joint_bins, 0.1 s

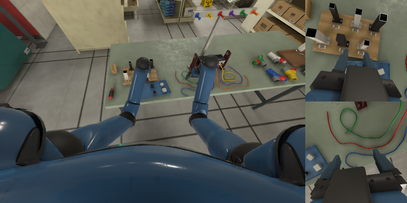R joints 7 28 102 2 -111 -5, 623 -271 119, 34 0 -94, 0 -100 0, 94. L joints -17 27 100 -16 -95 22, 659 106 128, 56 11 -82, 20 -98 0, 44. Torso joints 589. Camera 95 3 697, 48 3 -88, 6 -100 0

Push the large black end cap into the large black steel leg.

128 128 128 128 128 128 255 120 123 128 124 132 135 119 128
